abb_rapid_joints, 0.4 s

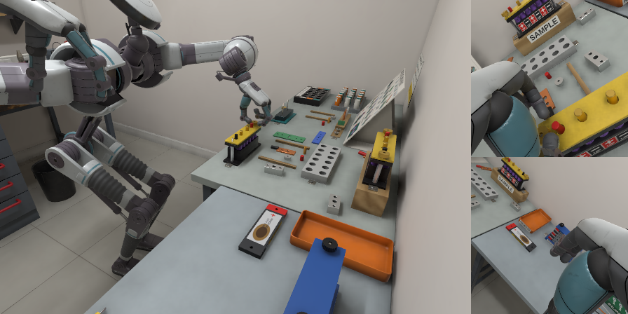R joints 118 125 -39 126 -64 83 -170, 339 -543 1162, 1 0 -100, 100 1 1, 119, tips 21 -14 152, 30 130 154, 6 130 155. L joints 131 42 -89 132 59 -79 74, 623 10 892, 0 0 -100, -95 31 0, 13, tips 26 -33 133, 26 -79 134, 9 -55 93. Torso joints 270. Base. Camera 734 -971 1296, -16 86 -49, 98 20 2
T_ROB_R: MoveAbsJ [117.5,125.1,-39.2,126.0,-63.9,83.0,-169.7], vmax, fine, tool0;
T_ROB_R: g_MoveTo 119.0;
T_ROB_R: Set_thumb [21.3,-13.6,151.9];
T_ROB_R: Set_index [29.9,129.6,153.6];
T_ROB_R: Set_middle [5.7,130.3,154.5];
T_ROB_L: MoveAbsJ [131.0,42.3,-89.3,131.5,59.3,-79.5,74.5], vmax, fine, tool0;
T_ROB_L: g_MoveTo 13.4;
T_ROB_L: Set_thumb [25.9,-33.2,133.3];
T_ROB_L: Set_index [26.1,-79.2,134.4];
T_ROB_L: Set_middle [8.9,-54.8,92.7];
Set_torso [269.8];
Set_base [0.0,0.0,0.0];

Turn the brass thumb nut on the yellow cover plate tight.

T_ROB_R: MoveAbsJ [117.7,125.2,-39.3,125.9,-63.8,83.1,-169.8], vmax, fine, tool0;
T_ROB_R: Set_thumb [21.2,-13.5,151.9];
T_ROB_R: Set_index [30.0,129.5,153.6];
T_ROB_L: MoveAbsJ [130.3,47.5,-88.5,132.7,59.7,-77.8,70.8], vmax, fine, tool0;
T_ROB_L: g_MoveTo 11.9;
T_ROB_L: Set_thumb [22.3,-36.5,132.8];
T_ROB_L: Set_index [25.8,-80.5,135.0];
T_ROB_L: Set_middle [8.9,-54.8,92.8];
Set_base [-0.2,0.1,0.0];
